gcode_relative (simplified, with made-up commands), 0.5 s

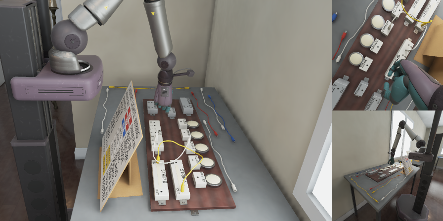R 424 184 938, 9 72 -69, -10 -68 -73, 9, tips 18 30 107, 18 64 107, 6 43 74, -10 40 66, -21 39 59. Base. Camera 259 -981 1510, 12 88 -46, 99 -11 6

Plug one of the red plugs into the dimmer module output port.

G91 G1 X-18.2 Y132.6 Z-16.1 A-4.2 B-14.3 C21.7 S8.9
